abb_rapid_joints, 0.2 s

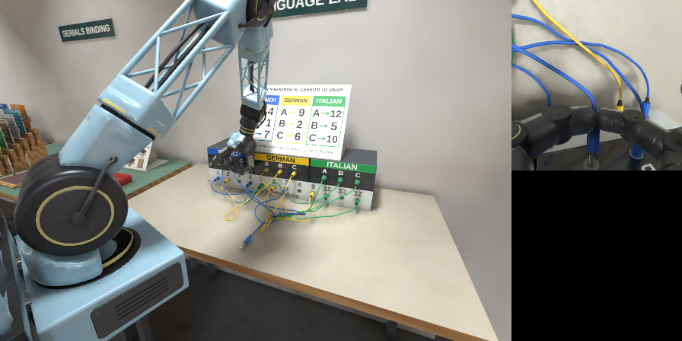R joints 9 43 38 102 -8 44 -84, 655 302 114, -15 30 -94, -34 88 33, 0, tips 0 -12 159, 30 94 176, 0 8 161, -30 94 176. Torso joints 477. Base. Camera 6 -466 501, 66 66 -36, 70 -72 -2
MoveAbsJ [8.5,43.1,38.0,101.5,-7.8,44.0,-84.4], vmax, fine, tool0;
g_MoveTo 0.0;
Set_thumb [0.0,-12.4,158.9];
Set_index [30.3,94.1,176.1];
Set_middle [0.0,7.7,161.2];
Set_ring [-30.3,94.1,176.2];
Set_torso [477.3];
Set_base [0.0,0.0,0.0];

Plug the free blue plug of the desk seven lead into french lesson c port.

MoveAbsJ [11.1,40.4,39.6,107.4,-8.4,33.6,-86.5], vmax, fine, tool0;
g_MoveTo 0.1;
Set_thumb [0.0,-2.3,152.9];
Set_index [30.3,94.2,176.0];
Set_middle [0.0,-8.3,151.2];
Set_ring [-30.3,94.2,176.1];
